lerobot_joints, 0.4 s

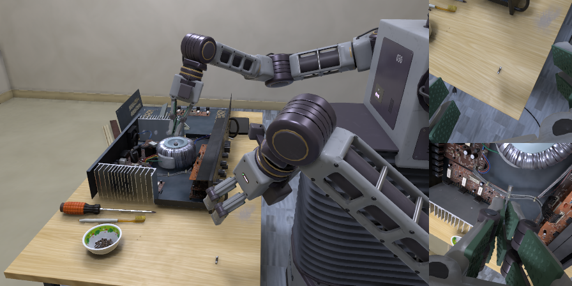R joints 70 14 -59 80 62 -88 -39, 669 56 169, 26 29 -92, -96 -5 -28, 4. L joints -5 54 28 124 -95 97 -27, 464 390 183, 35 -42 -84, -77 -64 1, 112. Torso joints 11. Camera 445 903 558, 12 -89 -45, -99 -13 0
{"right_j1.pos": 70.1, "right_j2.pos": 13.6, "right_j3.pos": -58.5, "right_j4.pos": 80.3, "right_j5.pos": 61.6, "right_j6.pos": -88.2, "right_j7.pos": -39.5, "right_grip.pos": 4, "left_j1.pos": -4.5, "left_j2.pos": 53.6, "left_j3.pos": 27.7, "left_j4.pos": 124.2, "left_j5.pos": -95.2, "left_j6.pos": 97.1, "left_j7.pos": -27.2, "left_grip.pos": 100, "t1.pos": 10.6}

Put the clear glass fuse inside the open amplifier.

{"right_j1.pos": 74.3, "right_j2.pos": 7.7, "right_j3.pos": -57.9, "right_j4.pos": 58.6, "right_j5.pos": 61.5, "right_j6.pos": -83.4, "right_j7.pos": -51.0, "right_grip.pos": 0, "left_j1.pos": -4.5, "left_j2.pos": 53.6, "left_j3.pos": 27.7, "left_j4.pos": 124.2, "left_j5.pos": -95.2, "left_j6.pos": 97.1, "left_j7.pos": -27.2, "left_grip.pos": 100, "t1.pos": 10.5}
